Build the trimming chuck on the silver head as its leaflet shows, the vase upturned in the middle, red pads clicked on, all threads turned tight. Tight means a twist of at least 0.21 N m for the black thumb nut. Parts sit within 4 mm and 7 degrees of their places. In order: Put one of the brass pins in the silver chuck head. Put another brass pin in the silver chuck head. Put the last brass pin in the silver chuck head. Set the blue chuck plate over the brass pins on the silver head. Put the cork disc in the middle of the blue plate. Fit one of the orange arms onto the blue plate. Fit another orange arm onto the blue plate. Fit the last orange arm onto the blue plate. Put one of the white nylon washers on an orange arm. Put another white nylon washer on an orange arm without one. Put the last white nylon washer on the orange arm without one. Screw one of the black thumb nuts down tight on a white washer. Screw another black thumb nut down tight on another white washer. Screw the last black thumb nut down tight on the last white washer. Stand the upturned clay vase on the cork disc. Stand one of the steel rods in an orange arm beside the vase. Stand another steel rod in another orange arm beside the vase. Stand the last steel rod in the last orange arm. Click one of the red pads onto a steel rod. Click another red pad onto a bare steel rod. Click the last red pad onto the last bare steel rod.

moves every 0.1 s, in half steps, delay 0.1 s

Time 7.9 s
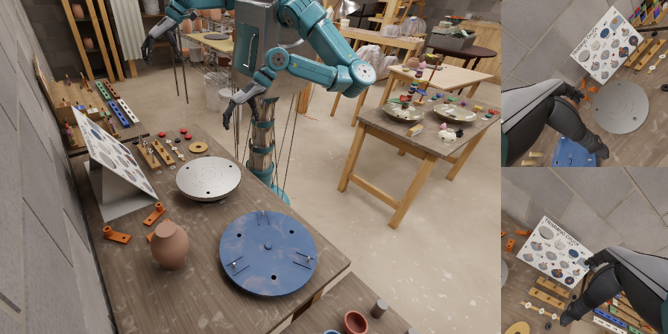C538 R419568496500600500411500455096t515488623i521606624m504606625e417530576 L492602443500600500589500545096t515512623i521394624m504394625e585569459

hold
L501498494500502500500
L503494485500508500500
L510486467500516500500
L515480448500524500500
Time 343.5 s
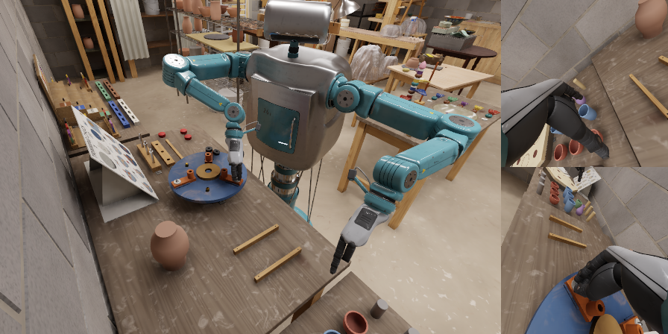C538 R489649427500600500495500400000t515537624i524552626m506551626e430576487 L558634339500600500565500576072t515512623i516394624m506456574e635584397

R501502502500536500500t500503500i500501499
R501502502500538500500t501506498i499493498m500496498e519508475
R500502503500536500500
R501502502500536500500t501507498i499493498m499495498
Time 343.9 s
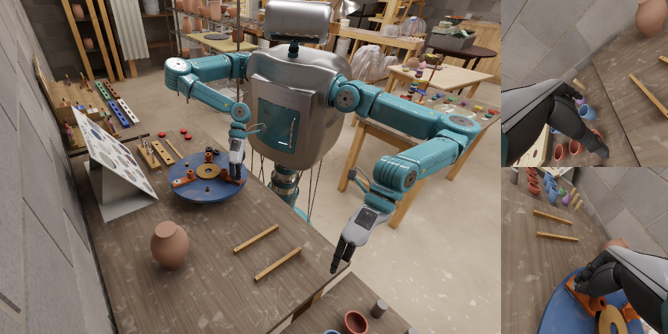C538 R489649427501600500470500405000t515539624i524550626m507550625e434578482 L558634339500600500565500576072t515512623i516394624m506456574e635584397

R501502502500536500500
R500502500501536502500t501506498
R500502500501538502500t501506498m500497499
R500500500500538500500e526508475
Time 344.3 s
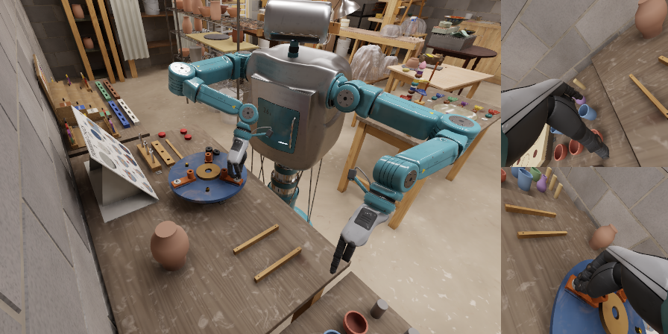C538 R489649428501600500446501416000t515540624i523544624m506548625e439581477 L558634339500600500565500576072t515512623i516394624m506456574e635584397

R500500500500536500500
R499500498500536500500t502505499i500503501m500501500
R499502498501536502500m500501499
R499502498501536502500t502506498m500500499
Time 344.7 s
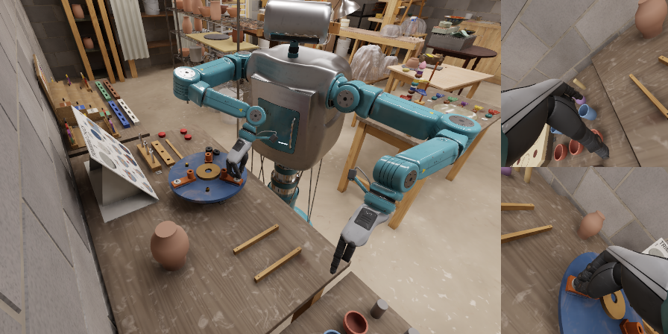C538 R489649428501600500425501434000t513540624i523545624m506548625e444584473 L558634339500600500565500576072t515512623i516394624m506456574e635584397

R497502500501536502500t503507498i500502500m500499499e522508483
R497502500498538501500t503510497i500501500m500497499e528502481
R497502500498538501500t503512496i500500499m500496498
R498502501500536500500
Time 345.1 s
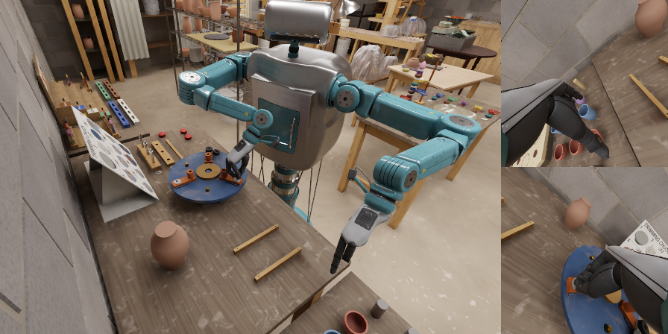C538 R490648428500600500410500456000t513540624i522544624m506549625e449585469 L558634339500600500565500576072t515512623i516394624m506456574e635584397

R498502501500536500500t503511496e517538492
R498502501501536502500i500501500
R498502501501536502500t503511496e520516490
R498502501500534500500t503513495i500499499m499495497e519494488
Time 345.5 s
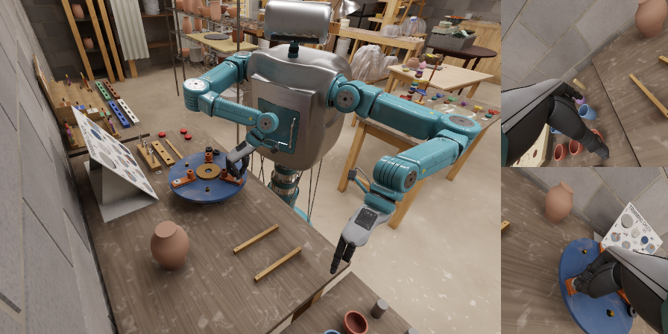C538 R490648428500600500402500481000t513540624i522544624m507549625e453591467 L558634339500600500565500576072t515512623i516394624m506456574e635584397

R497502500500522500500t504515495i499498499
Rt504516494m499494497
Rt504520492i498493497m499490495
R498502501t504515495i499496498m499492497
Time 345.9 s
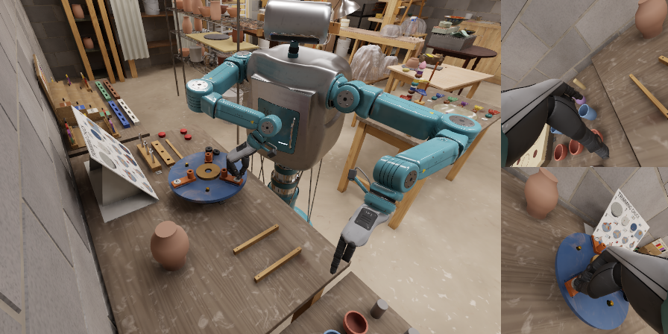C538 R490648427500600500400500495000t513541624i522544623m507549625e454590466 L558634339500600500565500576072t515512623i516394624m506456574e635584397

Rt503512496i499498499m499494498
R500502500500498500500t502505498i500504501m499500499
R500502500500494500500t502492500i502517503m500513501
R499494498500480500500t502483500i502525503m501519501
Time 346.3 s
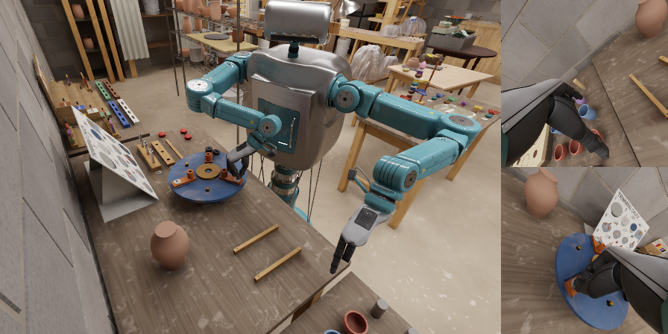C538 R490648428500600500400500494000t513539624i523544624m507549625e454589466 L558634339500600500565500576072t515512623i516394624m506456574e635584397

R496490498502466499500i501526501m499522502
R499490498502446499500i500519499m499514500
R500494500500428500500i499507499e459464525
R500498500499414498500i500502500
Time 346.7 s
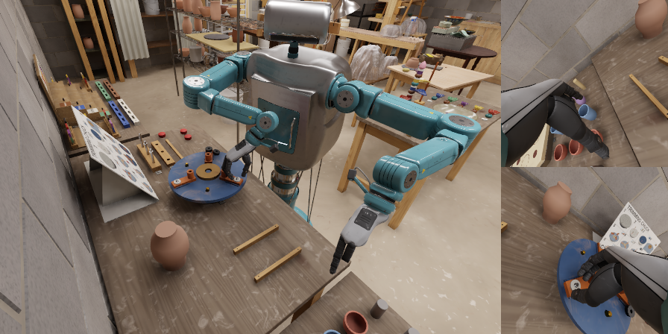C538 R489647427500600501407501464033t515523624i524571625m507571626e448584469 L558634339500600500565500576072t515512623i516394624m506456574e635584397

R500500500499408498500e442462546
R500500500500406500500
R500500500500408500500
R500500500499422498500e451478554
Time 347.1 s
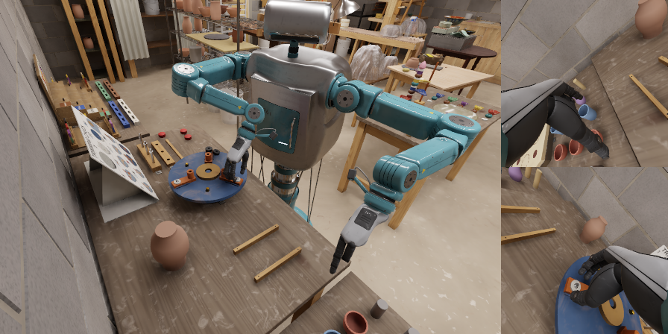C538 R489647427500600500449500414035t515522624i524572625m507572626e436578480 L558634339500600500565500576072t515512623i516394624m506456574e635584397

R498500501499438498500
R497506500499452498500
R496514498499462498500
R497512500502478499500
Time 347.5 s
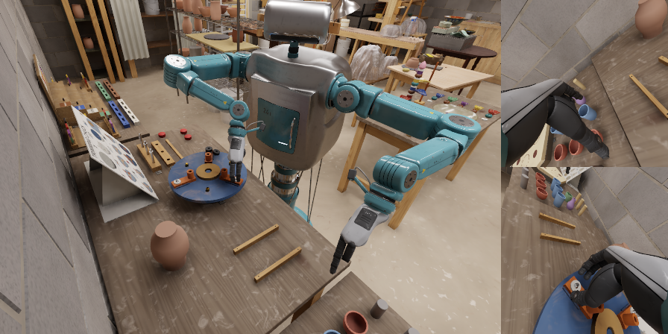C538 R489648427500600500490500400035t515522624i524572625m507572626e430576487 L558634339500600500565500576072t515512623i516394624m506456574e635584397

hold
hold
Rt500503500i500498500m500497500
Rt500505500i500496500m500494500
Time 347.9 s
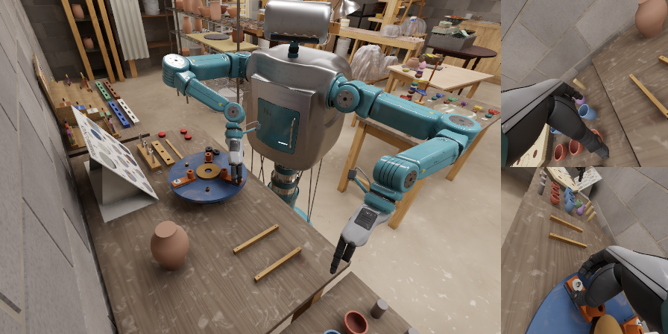C538 R489649427500600500497500400034t515522624i524572625m507572626e430576488 L558634339500600500565500576072t515512623i516394624m506456574e635584397

R500500500498500501500t500505500i500496500
Rt500505500i500496500m500494500
Rt500504500i500496500m500494500
Rt499504500i500496500m500494500
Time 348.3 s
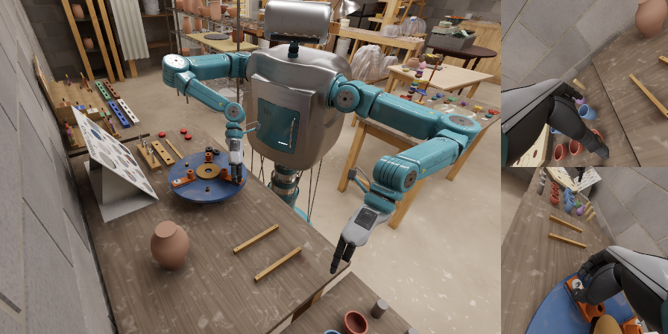C538 R489649427500600500497500400023t516528624i524567625m507565626e430576488 L558634339500600500565500576072t515512623i516394624m506456574e635584397

Rt499504500i500496500m500494500
Rt500504500i500496500m500494500
Rt500504500i500496500m500494500
Rt500504500i500496500m500494499
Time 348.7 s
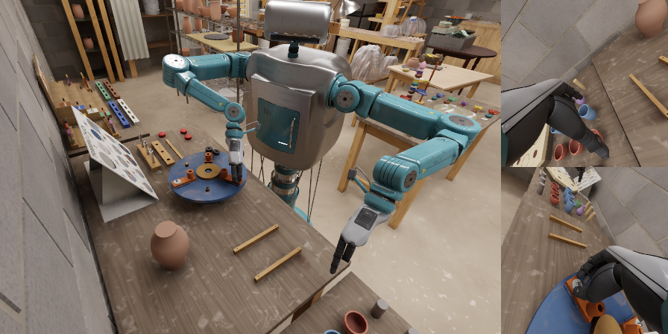C538 R489649427500600500497500400011t515533624i524562625m507557626e430576488 L558634339500600500565500576072t515512623i516394624m506456574e635584397

Rt500504500i500496500m500494499
Rt500505500i500495500m500496500
R500500500499508498500t500505500i500495500
R500500500499522498500t500505500i500495500
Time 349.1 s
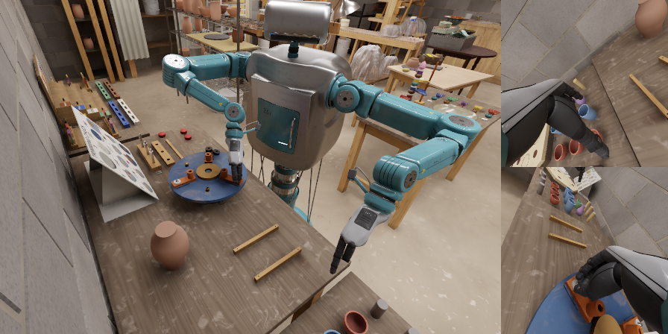C538 R489649427500600500496500400001t515538625i524557625m507551626e430576488 L558634339500600500565500576072t515512623i516394624m506456574e635584397

R500502500500534500500t500500499i500495500
R500502500500538500500t500508497i499498499m499496498e520506474
R500502500500536500500t502520492i497493496m499490495
R500500500500536500500t504531485i496488493m498485491
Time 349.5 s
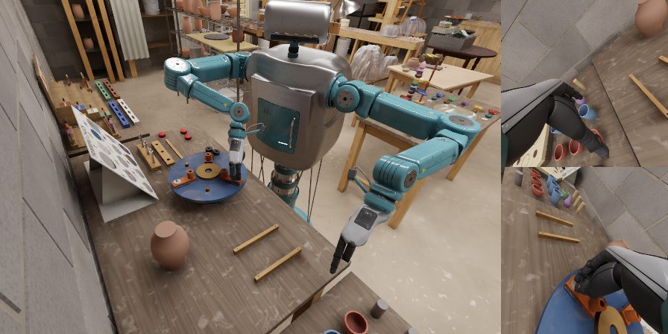C538 R489649428501600499473500404000t515540624i524553625m506549625e433578483 L558634339500600500565500576072t515512623i516394624m506456574e635584397

R500500500501536502500t504525488i498489495m499491494
R499502498501538502500t502518493i499494498m499495497
R497504500500538500500t501512495i500497499m500497498
R498504497500538500500t501510496i499498499
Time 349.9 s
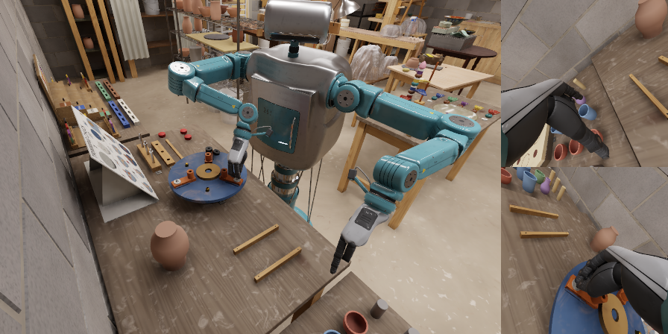C538 R489648428500600500448500414000t516546623i523550624m505545623e438581478 L558634339500600500565500576072t515512623i516394624m506456574e635584397

R498504497501536502500t501511495i499496498e524510476
R499504498501536502500t500507498i499498499m500499500
R499504498500538500500t500502499i499500500m500501501
R499504498500538500500
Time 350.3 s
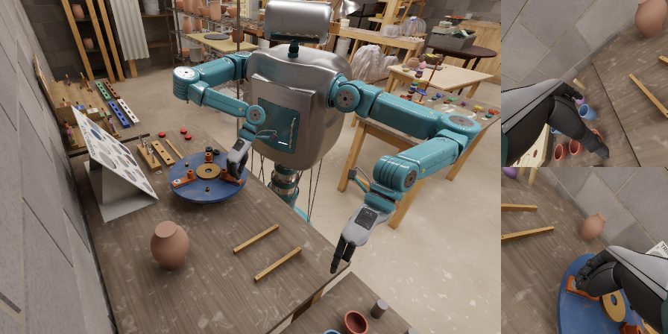C538 R489648428500600500428500431000t517544623i523551624m506546623e443584473 L558634339500600500565500576072t515512623i516394624m506456574e635584397

R499504498500536500500
R497504500501536502500t499503499e524502481
R497504500501538502500
R497504500501538502500
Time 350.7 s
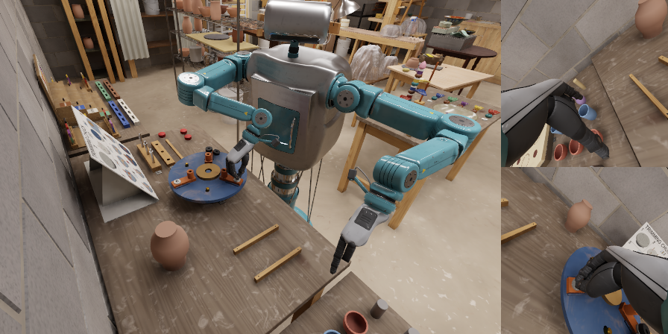C538 R489648428500600499412500453000t517543623i523552624m506547624e448586469 L558634339500600500565500576072t515512623i516394624m506456574e635584397

R500504500502536499500e518530491
R498504501502536499500
R498504501500538500500
R498504501500538500500e521502488
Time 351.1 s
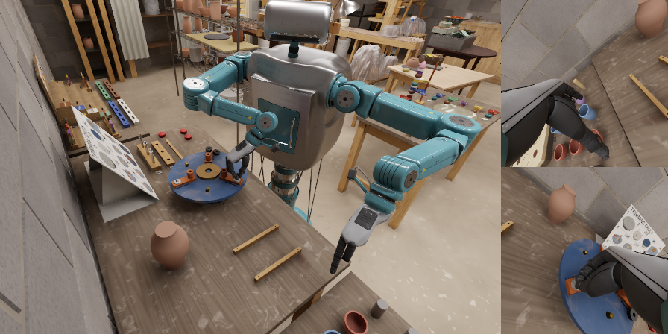C538 R489648428500600500402500478000t517543623i523552624m506547624e452591467 L558634339500600500565500576072t515512623i516394624m506456574e635584397

R500504500500528500500i500499500
R497504500501514502500
hold
hold
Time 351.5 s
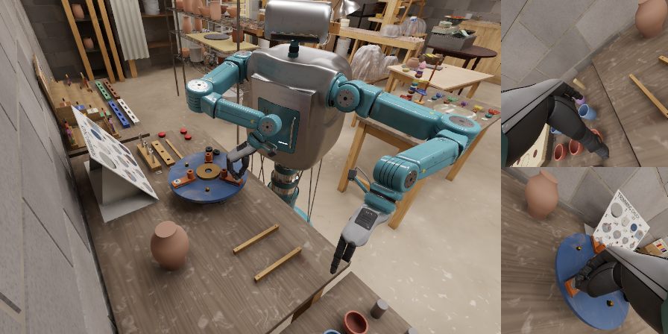C538 R490648428500600499400500495000t517543623i523552625m506547624e454590466 L558634339500600500565500576072t515512623i516394624m506456574e635584397

R500500500500500500500t499504499
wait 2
Rt499505498i500498499
R500500500t499506498i499497499
Rt499507498m500499499
Rt499508497i499496498m500498499
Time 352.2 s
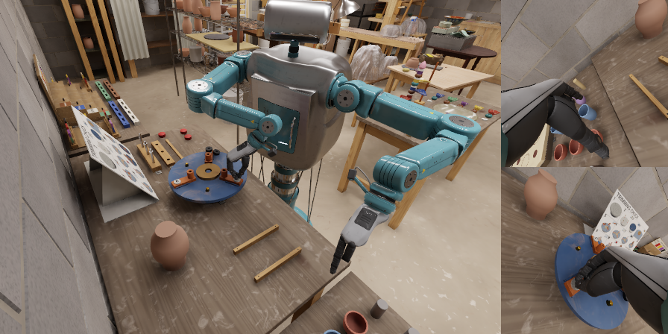C538 R490648428500600499400500495000t517545623i523554625m506547624e455590466 L558634339500600500565500576072t515512623i516394624m506456574e635584397

Rt499509497i499495498
Rt499509496i499494498m499497499
R498502501500498500500t500505497i499497499m499501500
R497506500502496499500t499492500i500506501m500512502
R497502500502486499500t499480501i502516501m500523502
R499492498500474500500t498477502i501516501m500520502
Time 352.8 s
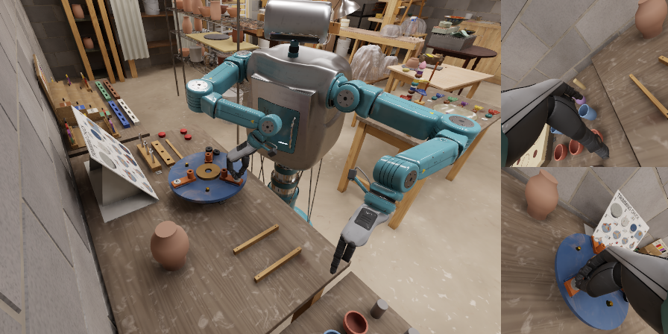C538 R489648428500600500400500492000t517542623i524557625m506553625e454590466 L558634339500600500565500576072t515512623i516394624m506456574e635584397

R499488498500454500500t499482501i500513500m500514500
R499492498500434500500t499492500i499506499e461490525
R500498500500420500500t500498500i499502499m501503500
R501500502500412500500
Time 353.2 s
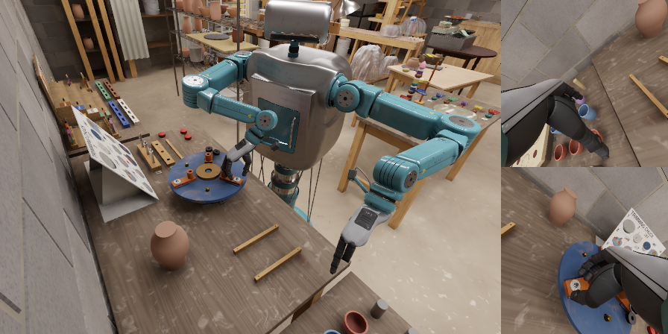C538 R489647427500600500411500455035t515522624i524572625m506571625e446586471 L558634339500600500565500576072t515512623i516394624m506456574e635584397

R500500500500406500500
R500500500499404498500e439468558
R500500500499416498500
R500498500500434500500
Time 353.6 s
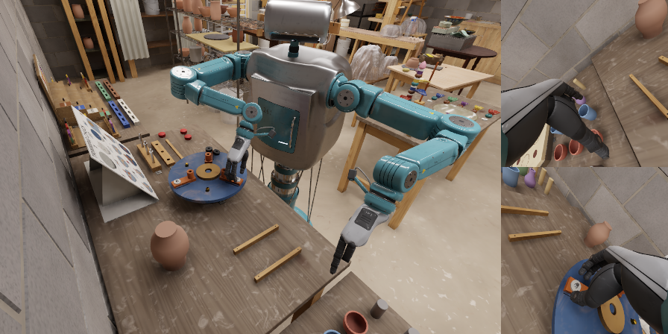C538 R489647427500600500458499409035t515522624i523572625m507572626e434580482 L558634339500600500565500576072t515512623i516394624m506456574e635584397

R497504500502448499500
R497514500500458497500
R496514501499472498500e486498521
R497508500500486500500
